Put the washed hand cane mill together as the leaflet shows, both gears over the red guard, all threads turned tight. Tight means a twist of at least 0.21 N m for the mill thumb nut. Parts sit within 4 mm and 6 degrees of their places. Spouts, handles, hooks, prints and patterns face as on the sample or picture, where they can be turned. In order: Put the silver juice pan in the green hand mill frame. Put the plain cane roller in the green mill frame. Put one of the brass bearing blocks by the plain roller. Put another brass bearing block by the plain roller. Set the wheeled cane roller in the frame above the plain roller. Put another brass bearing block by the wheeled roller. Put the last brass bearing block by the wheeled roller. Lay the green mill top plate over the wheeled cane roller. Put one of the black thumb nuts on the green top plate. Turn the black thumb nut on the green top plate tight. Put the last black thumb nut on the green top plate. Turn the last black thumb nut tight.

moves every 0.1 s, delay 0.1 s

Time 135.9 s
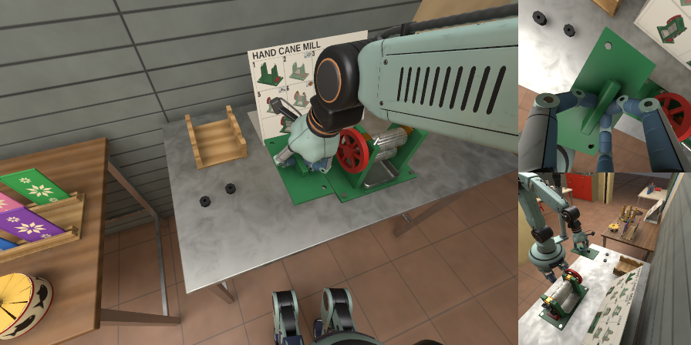C555 R523598330492597524595500531008t500481633i503507631m491507631e554505238

R523491510500518500500
R523491510500518500500
R523491509500519499500
R523491510500519499500
R523491510500519500500
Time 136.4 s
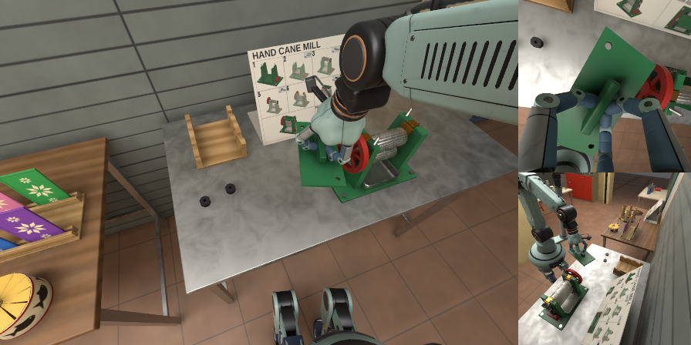C555 R536594336501597526600500495008t500481633i503507631m491507631e552505240

R523491510500518500500
R523490510500518500500
R523491510500518500500
R523491510500519499500
R523490510500519499500
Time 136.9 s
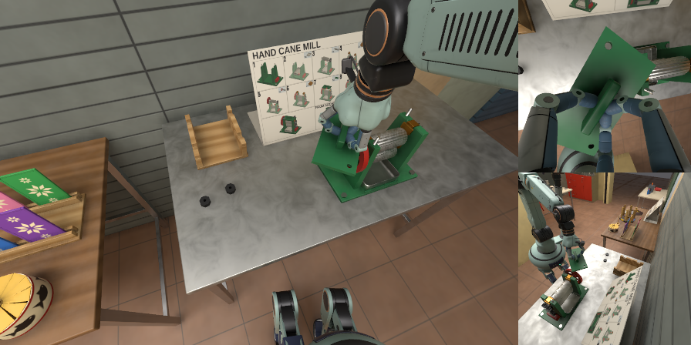C555 R549589342510597524592500461008t500481633i503507631m491507631e551505244

R523491510500519500500
R523491510501519500500
R523491510501518500500
R523491510500518500500i483483478
R523492511500518500500
